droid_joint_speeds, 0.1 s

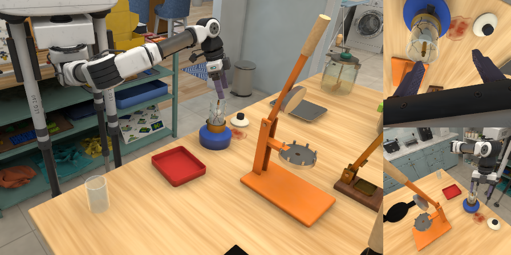R joints -4 107 -76 92 -86 91 -130, 595 460 1101, 21 24 -95, -75 66 1, 82. Torso joints 627. Camera 1431 -127 1565, -74 41 -53, 46 89 4

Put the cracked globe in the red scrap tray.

[0.36, -0.06, 0.10, 0.30, -0.02, -0.08, -0.01, 0.26, 0.000]
